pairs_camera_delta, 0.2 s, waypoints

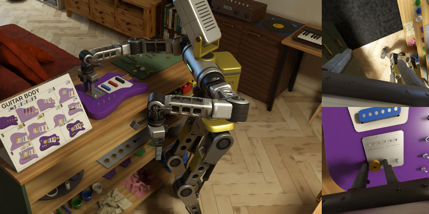R -395 -92 2005, -4 80 59, 79 39 -48, 35. L -25 153 1407, -4 81 59, -23 -58 78, 110. Base. Camera 1189, 4 -81 -59

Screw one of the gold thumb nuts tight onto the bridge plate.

R: position x=+0 y=+0 z=+0 rotation rx=+0.3 ry=-13.1 rz=-9.2 | L: position x=+0 y=+0 z=+0 | base forward=+0 left=+0 turn_left=+0.0
